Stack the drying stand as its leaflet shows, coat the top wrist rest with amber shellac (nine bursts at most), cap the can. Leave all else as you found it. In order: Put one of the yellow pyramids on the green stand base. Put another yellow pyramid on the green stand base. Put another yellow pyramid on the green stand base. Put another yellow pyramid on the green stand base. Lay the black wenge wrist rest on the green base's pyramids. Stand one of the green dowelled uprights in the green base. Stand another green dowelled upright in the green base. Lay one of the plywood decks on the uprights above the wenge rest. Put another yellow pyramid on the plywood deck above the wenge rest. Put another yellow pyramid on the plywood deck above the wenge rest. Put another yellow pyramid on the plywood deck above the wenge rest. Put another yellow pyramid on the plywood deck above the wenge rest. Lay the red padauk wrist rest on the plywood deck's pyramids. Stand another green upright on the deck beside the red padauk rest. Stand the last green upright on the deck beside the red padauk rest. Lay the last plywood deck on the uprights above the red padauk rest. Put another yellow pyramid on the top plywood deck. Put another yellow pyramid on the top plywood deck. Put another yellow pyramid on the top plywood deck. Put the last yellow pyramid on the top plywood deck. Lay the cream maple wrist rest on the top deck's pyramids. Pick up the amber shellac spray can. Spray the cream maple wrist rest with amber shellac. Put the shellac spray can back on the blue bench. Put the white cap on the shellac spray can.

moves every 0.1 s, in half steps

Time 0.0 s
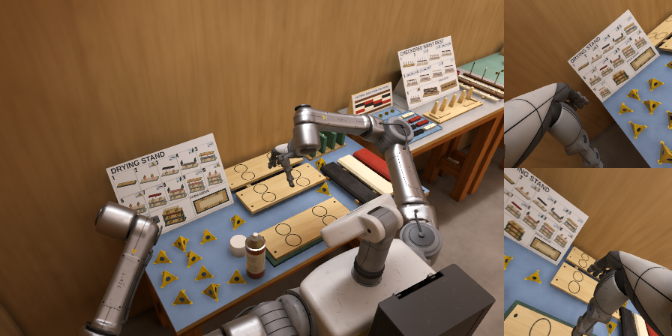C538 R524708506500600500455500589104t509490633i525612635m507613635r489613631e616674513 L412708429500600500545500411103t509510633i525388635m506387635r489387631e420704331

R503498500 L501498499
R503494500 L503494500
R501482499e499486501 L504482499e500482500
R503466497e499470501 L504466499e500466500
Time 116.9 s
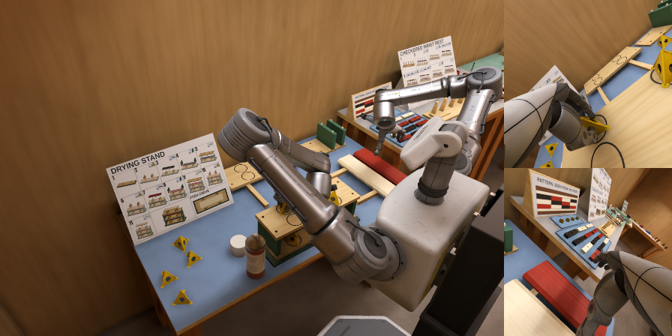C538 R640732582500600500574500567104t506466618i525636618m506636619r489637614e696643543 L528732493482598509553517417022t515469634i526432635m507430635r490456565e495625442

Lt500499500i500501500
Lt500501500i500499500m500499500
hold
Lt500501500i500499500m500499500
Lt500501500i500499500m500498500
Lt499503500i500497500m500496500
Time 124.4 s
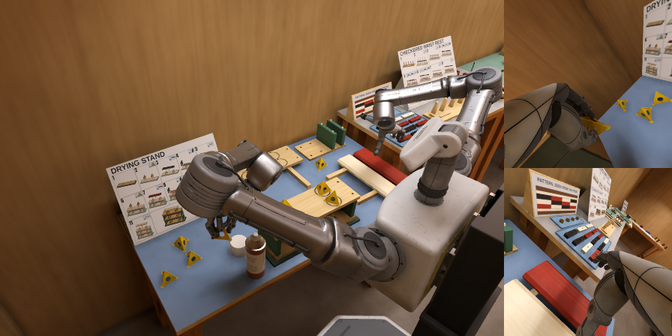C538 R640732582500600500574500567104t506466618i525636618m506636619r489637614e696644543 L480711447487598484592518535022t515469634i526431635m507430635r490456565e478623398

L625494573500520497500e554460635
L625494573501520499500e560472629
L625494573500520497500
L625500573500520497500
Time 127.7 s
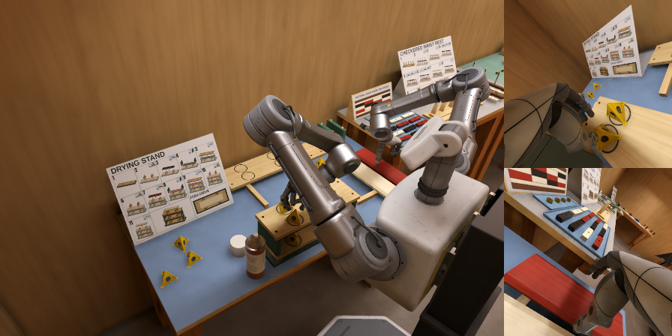C538 R646750585500600500584500554087t510501634i525604636m506605635r489544571e688647549 L534719480484598489599517503031t515473634i526425635m507425635r490456567e509623454

Rt500502500i501500500r500499500 L398456457503510494500m500496500r500500504
R499496496500500500500t500497499i501500500m500499500r500500501 L379466448503510494500e408474364
Ri500499500 L372474444503512494500e415484351
L372476447503512494500r500500501e425494341
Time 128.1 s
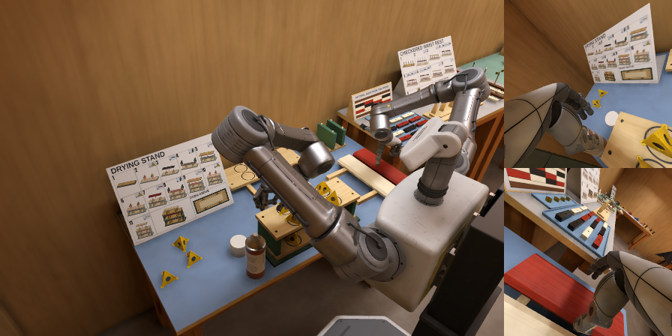C538 R645750585500600500584500554086t510501634i526603636m507603635r489543572e688647549 L511712471487599492599512496038t514477634i526422635m507422635r490456570e491617426

Rt500499500 L373478448503512494500
L372478447501512496500
L370478445501512496500
L370480445504512496500e478532341
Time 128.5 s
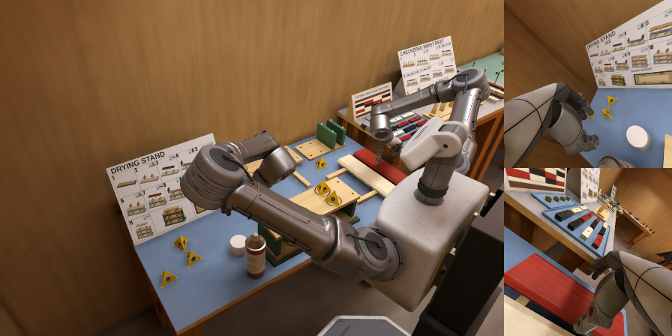C538 R646750585500600500584500554087t510500633i526602635m507603635r489543572e689647549 L485708461492599494599508487039t514477634i526422635m507421635r490457571e479620391

L370480445504512496500e491536351
L369478447504512496500e501540367
L367478445504512496500e506544384
L369478447504512496500e509542404
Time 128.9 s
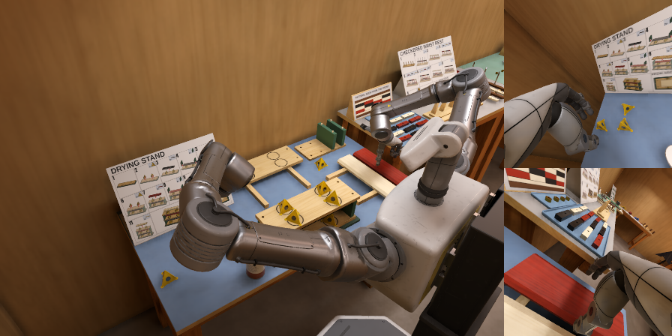C538 R646750585500600500584500554087t510500633i526602635m507602635r489543572e689647549 L458704450496600497598504479039t514477634i526422635m507421635r490457571e479628363

L373480448503510494500e509536427
R500498500 L380482453504510496500e507530448
L401482460504508496500
L428486470504506499500
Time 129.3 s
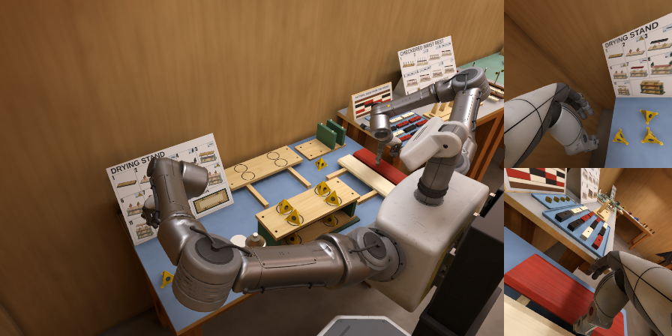C538 R645750585500600500584500554087t510500633i526602635m507602635r489543572e688647550 L434700441500600499596499472039t514477634i526422635m507421635r490457571e480635350

L458490483503504500500
L482496493
hold
hold
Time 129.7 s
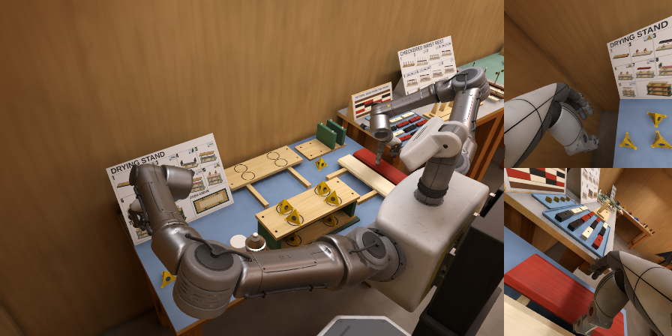C538 R645750585500600500584500554087t510500633i526602635m507602635r489543572e688647550 L428700439501600500595499470039t514477634i526422635m507421635r490457571e481636349

hold
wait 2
L503498500
hold
hold
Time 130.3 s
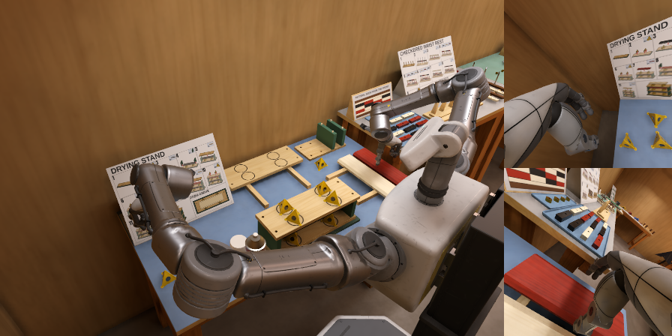C538 R646750585500600500584500554087t510500633i526602635m507602635r489543572e688647550 L428699439500600500595500470039t514477634i526422635m507421635r490457571e481636349

hold
R501512499 L501498499
R504526499
R504534499
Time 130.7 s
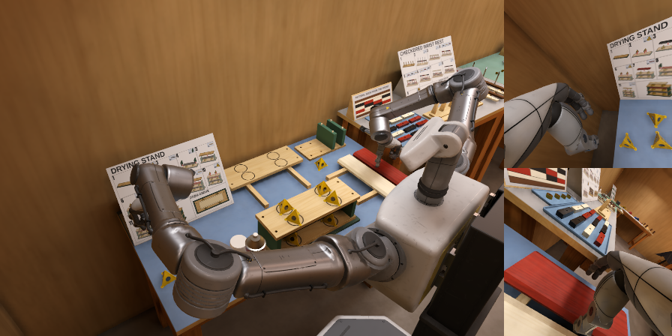C538 R646753585500600500584500553087t510500633i526602635m507602635r489543572e687648551 L428699439500600500595500470039t514477634i526422635m507421635r490457571e481636349

R503534500
R501532499
R501526499e489518511
R499516496e496518507
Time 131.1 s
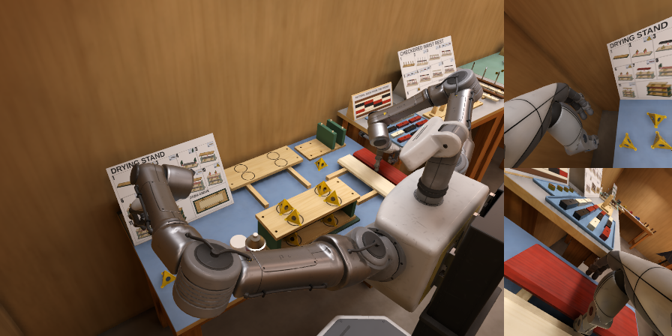C538 R646760585500600500584500553085t511501634i526602635m507602635r489543572e684650553 L428699439500600500595500470039t514477634i526422635m507421635r490457571e481636349

R497512494e493516507
R496512496e493512507
R497512497t500498500e486508508
R499508499e491504506
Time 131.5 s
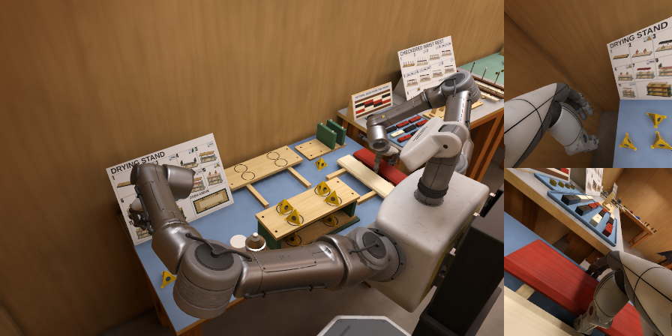C538 R645762584500600500584500554085t510501634i526602635m507602635r489543572e683653554 L428699439500600500595500470039t514477634i526422635m507421635r490457571e481636349

Rt499497500 L501498499
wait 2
Rt500500499i500498500m500498500
Rt501504500i500494500m500495500
Rt501508500m500492500
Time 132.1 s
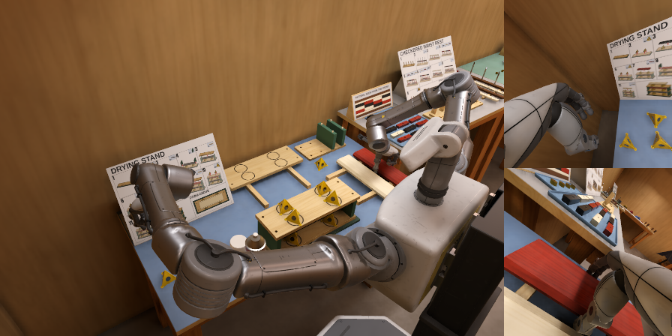C538 R645762585500600500584500554084t511501634i526601635m507601635r489543572e683653554 L428699439500600500595500470039t514477634i526422635m507421635r490457571e481636349

Rt501505500i500500501m501500500
Rt500507501i500496501m500498500r500500499
Rt501521500i499488500m500490499r500500497
Rt502534497i499481499m499482498
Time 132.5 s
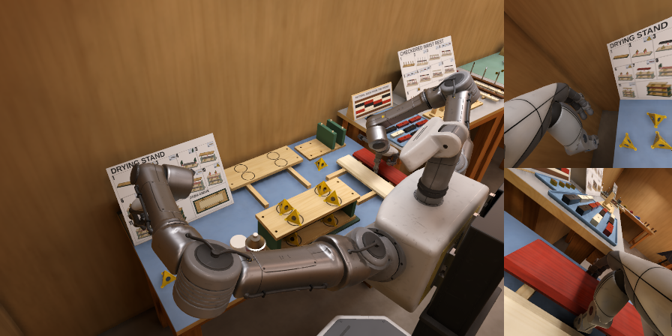C538 R645762584500600500584500554080t511503634i526599636m507599635r489543571e683653554 L428699439500600500595500470039t514477634i526422635m507421635r490457571e481636349

Rt502538496i499480500m500481498r500500497
Rt502539495i499479499m500481497r500500497
Rt502539495r500500497
R501496499t502539495r500500497
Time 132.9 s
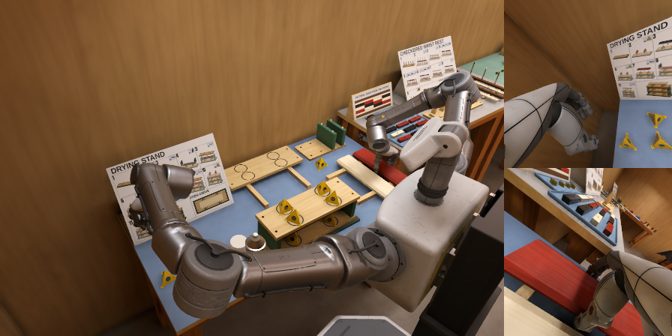C538 R645762584500600500585500553078t511504634i526598635m507598635r489543566e683653554 L428699439500600500595500470039t514477634i526422635m507421635r490457571e481636349

R501486499t502539495m499481498r500501497
R501470499t502539495r500501497
R501448499t503539495r500501497
R500424497t503539495r500501497
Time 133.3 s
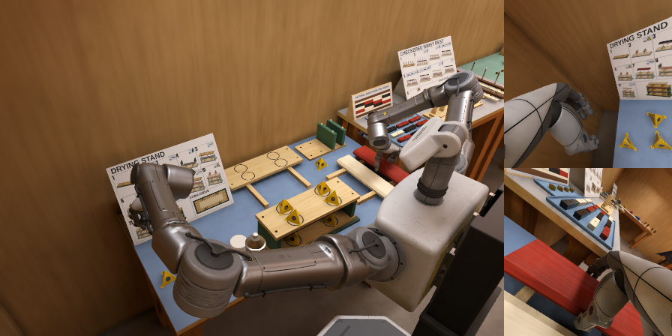C538 R645757585500600500584500553078t511504634i526598635m507598635r489545563e686651552 L428699439500600500595500470039t514477634i526422635m507421635r490457571e481636349

R493396490500496500500t503539495
R482378481500492500500t503539495r500501499
R463376466500482500500t503539495r500502499
R445384447500474500500t503539495
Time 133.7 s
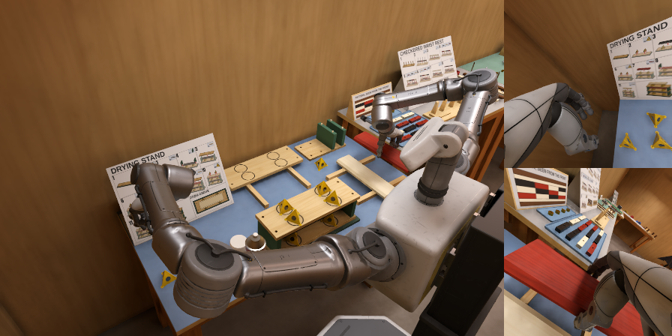C538 R642735581500600500581500559078t511504634i526598635m507598635r489546560e695646545 L429699439500600500595500470039t514477634i526422635m507421635r490457571e481636349

R426408430499466499500t503539495e483472500
R411430419499458499500t503539495e457468514
R400456410500452500500t503539495
R397474405500452500500t503539495
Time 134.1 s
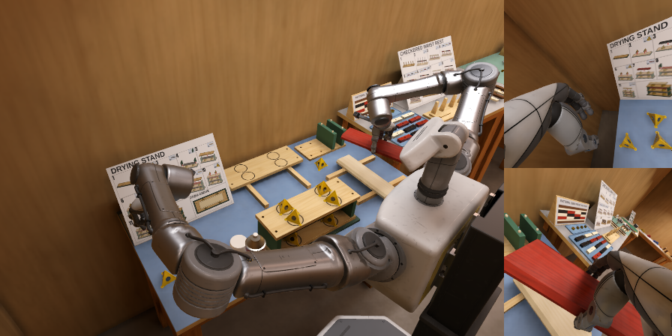C538 R624720566500600501561499579078t511504634i526598635m507598635r489547560e689640546 L428699439500600500595500470039t514477634i526422635m507421635r490457571e481636349

R396484400500450500500t503539495
R395488399497448500500t503539495e382462532
R396490400497450500500t503539495e371462526
R396488400497450500500t503539495e363464517
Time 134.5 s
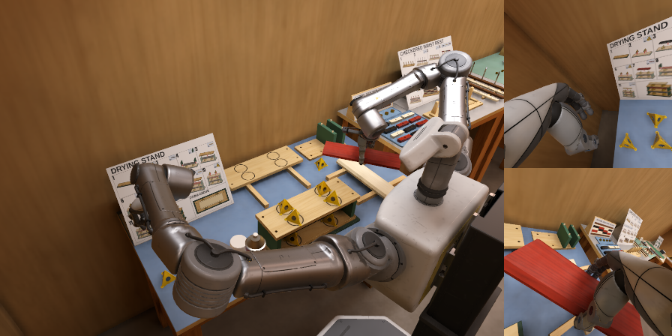C538 R603717546501600501530499595078t511504634i526597635m507598635r489547560e666633553 L428699439500600500595500470039t514477634i526422635m507421635r490457571e481636349

R396488400499450501500t503539495e361468508
R396488400497448503500t503539495e361472496
R396490400496448501500t503539495e364474485
R396490400497448500500t503539495e367478476
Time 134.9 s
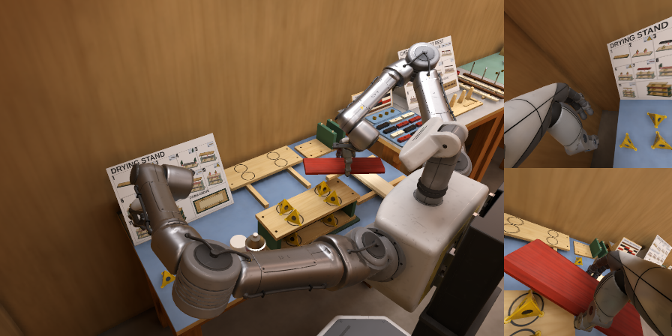C538 R581715527501600501495499600078t511504634i526597635m507598635r489547560e637626553 L428699439500600500595500470039t514477634i526422635m507421635r490457571e481636349

R396490400499450501500t503539495e373484468
R396492400497450503500t503539495e381490462
R403500405497452503500t504539495e394498464
R414506416497456503500t504539495e407506465
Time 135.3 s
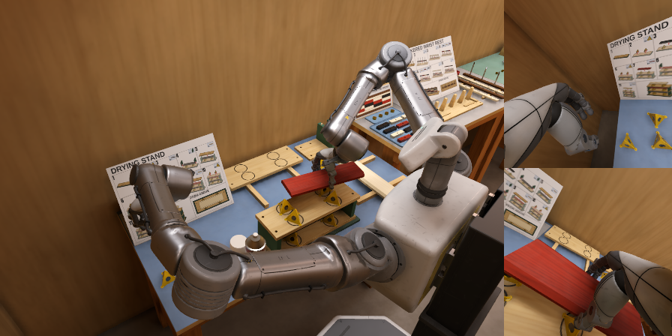C538 R560714507501600501461499592078t511504634i526597635m507598635r489547560e612624546 L428700439500600500595500470039t514477634i526422635m507421635r490457571e481636349

R438518440499468501500t504539495e429514477
R465524464497480503500t504539495e453520487
R487518484t504539495
Rt504539495
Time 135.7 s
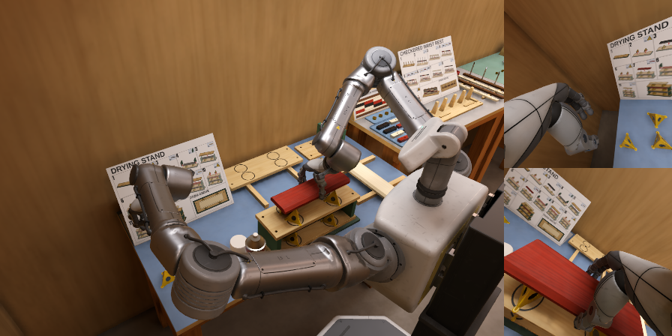C538 R551718499500600501447500585078t511504634i526597635m507598635r489547560e601626542 L428700439500600500595500470039t514477634i526422635m507421635r490457571e481636349

Rt504539495
Rt504539495
R501498499t504539495
Rt504539495
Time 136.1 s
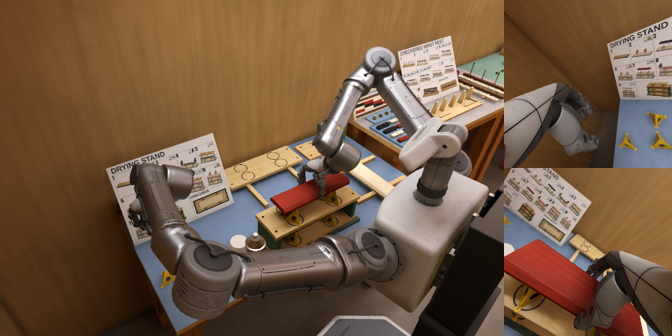C538 R551719498500600500447500585078t511504634i526597635m507598635r489547560e601626542 L428699439500600500595500470039t514477634i526422635m507421635r490457571e481636349

R503498500t504539495
R504498501t504539495
Rt504539495
Rt504539495
Rt504539495
Rt504539495
R504498499t504539495
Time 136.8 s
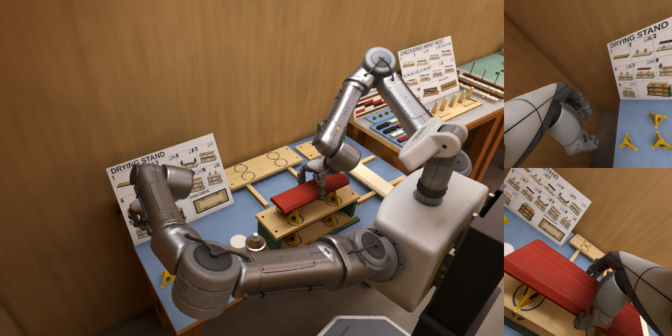C538 R551719499500600500447500585078t511504634i526597635m507598635r489547560e601626542 L428700439500600500595500470039t514477634i526422635m507421635r490457571e481636349

R503498500501502499500t504539495
R503502500t504539495
R503506500t504539495
R504510499t505539495
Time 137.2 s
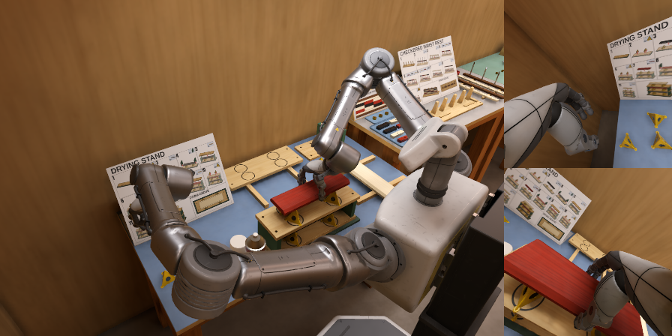C538 R551720499501600501448500585078t511504634i526597635m507598635r489547560e600627542 L428700439500600500595500470039t514477634i526422635m507421635r490457571e481636349

R503508500t505539495
R503506500t505539495
Rt505539495
Rt505539495
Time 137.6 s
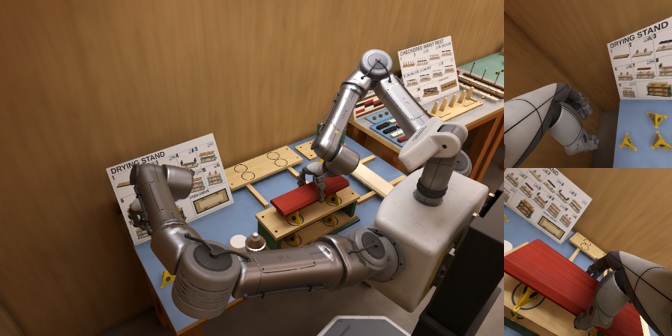C538 R551722499501600501448500585078t511504634i526598635m507598635r489547560e599628542 L428699439500600500595500470039t514477634i526422635m507421635r490457571e481636349

Rt505539495
Rt505539495i497480500
R503500500t502520499i499490500m499491499
Rt500499500i501500500m500499500
Ri501500500m500501500
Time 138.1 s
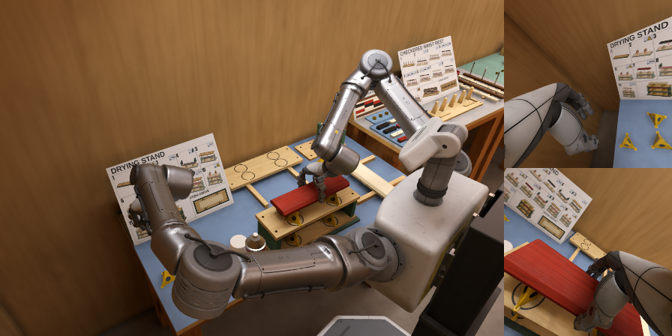C538 R551722499501600500448500585081t511502634i527599635m507599635r489547560e599628542 L428699439500600500595500470039t514477634i526422635m507421635r490457571e481636349

Ri500501500
Rt500501500m500501500
Rt500500501i500501500m500501500
Rt499496500i500505500m500505500r500500501
Rt499493500i500508500m500507500r500498505
Rt499495499i499506500r500497507
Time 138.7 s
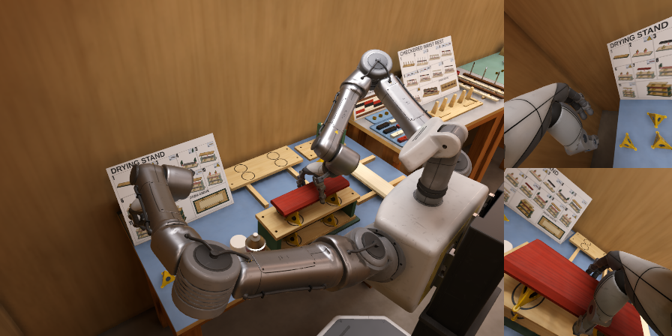C538 R551722499500600501448500585094t510496634i527606635m507606635r489546563e599628542 L428700439500600500595500470039t514477634i526422635m507421635r490457571e481636349

Rt500498500r500497507
R503488500r500499505
R503468500r500499504
R503454500r500500503
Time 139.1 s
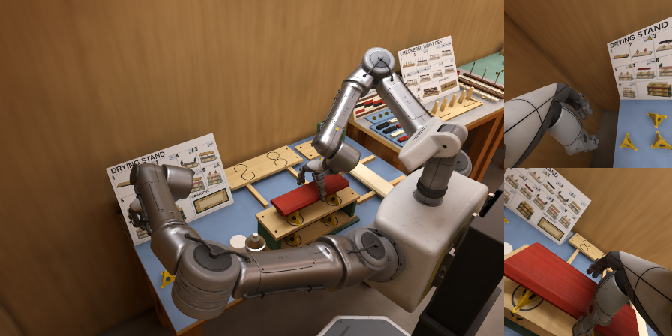C538 R551718499500600501448500585096t509495634i526607635m507607635r489543570e601627542 L428700439500600500595500470039t514477634i526422635m507421635r490457571e481636349

R501450499
R503462500
R503480500
R503494500
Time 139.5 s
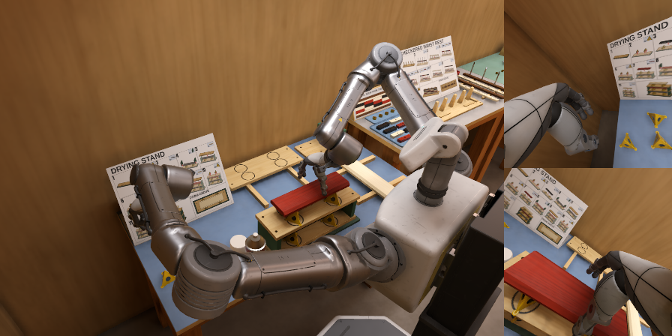C538 R551712499500600501448500585096t509495634i526607635m507607635r489544571e605622542 L428699439500600500595500470039t514477634i526422635m507421635r490457571e481636349

hold
hold
R508488517500506500500t500502500i500496500m500496500
R514480540499512501500t501506500i500493500m500493500
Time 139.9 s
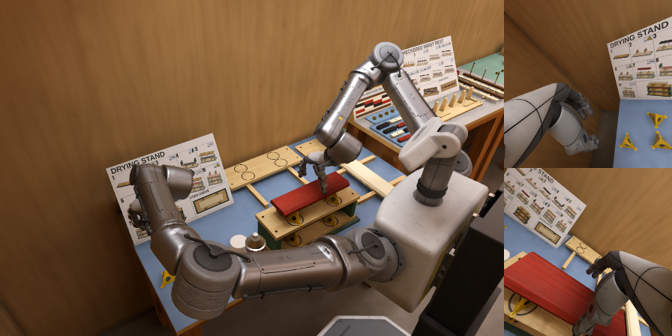C538 R551710501501600501450500587092t510496634i526604635m507605635r489544571e606622542 L428700439500600500595500470039t514477634i526422635m507421635r490457571e481636349

R522482574499524501500t501508500i500491500m500490500e568500529
R532492603499532501500t502510500i500490500m500490500e582510537
R537502623499540501500t502510500i500489500m500489500e592520542
R539510633497542500500t502510500i500489500m500489500e589528539
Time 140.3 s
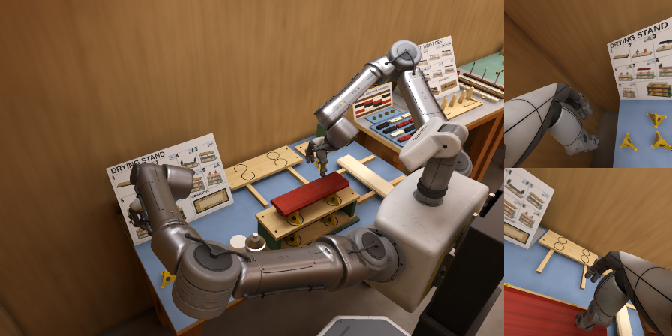C538 R557710522499600498472501596066t512509634i526591635m507591635r489544571e623624549 L428699439500600500595500470039t514477634i526422635m507421635r490457571e481636349

R539514636497544500500t502510500i500490500m500489500
R539514636499544501500t502509500i500490500m500489500
R540516635499544501500t502510500i500489500m500489500
R540516635499544501500t502509500i500495500m500495500
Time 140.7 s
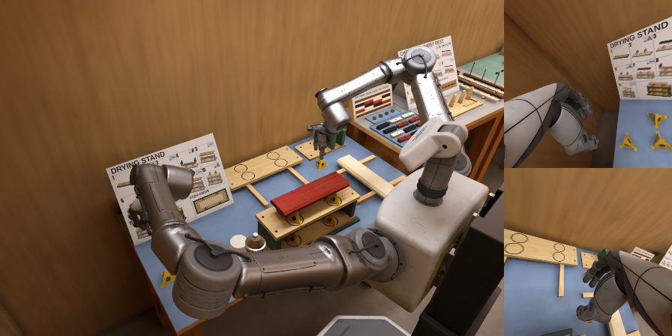C538 R565713550498600496502504600041t514521634i526578636m507577635r489544571e640631555 L428699439500600500595500470039t514477634i526422635m507421635r490457571e481636349

R540518635500544500500t501509500i500495500m500495500e544526513
R540518635500542500500t500502499m500497499e531522509
R539516636499542501500t501512497i499490498m499491497r500500498
R539516636499544501500t500501500i500498500m500499500r500499500
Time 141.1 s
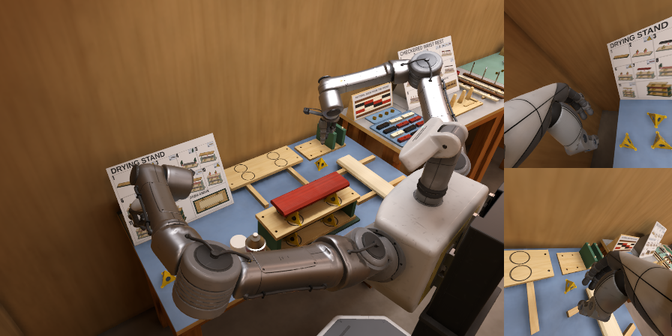C538 R573717578496600494532507594024t515530633i525571635m507571634r489544570e649636557 L428699439500600500595500470039t514477634i526422635m507421635r490457571e481636349

R540516635499544501500t500505499i500498499m500499500r500500499
R539516633500544500500t500513497i500494499m500495499r500500498
R537516635500542500500t500498501i500502501m500502501r500500501
R537518635501542501500t499494502
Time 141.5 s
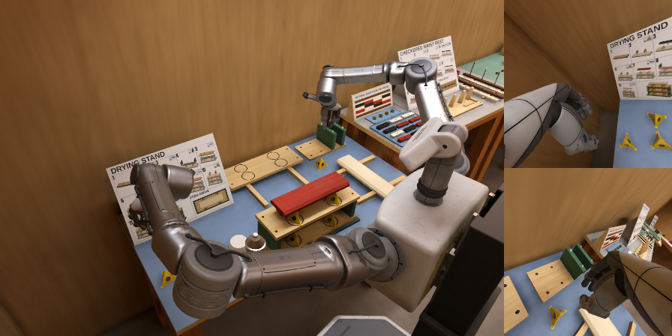C538 R581720606495600493560509580020t516534633i525570635m507571634r489543570e648642560 L428699439500600500595500470039t514477634i526422635m507421635r490457571e481636349

R536522633500544503500
R536528630500542503500
R533542619500538500500
R526552601503532500500
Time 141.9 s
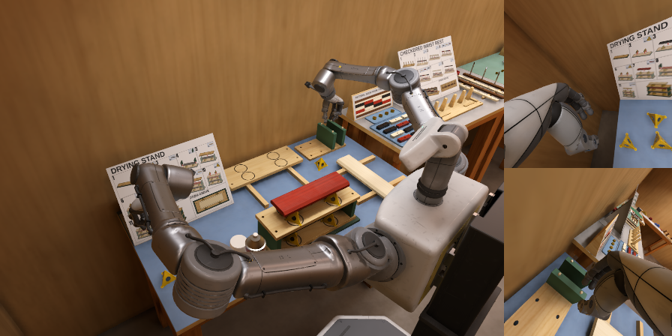C538 R589728631492599492580511559029t515528634i525573636m507574635r489543571e638653563 L428699439500600500595500470039t514477634i526422635m507421635r490457571e481636349

R517554565503522500500
R508546531
R503526509503504500500
hold
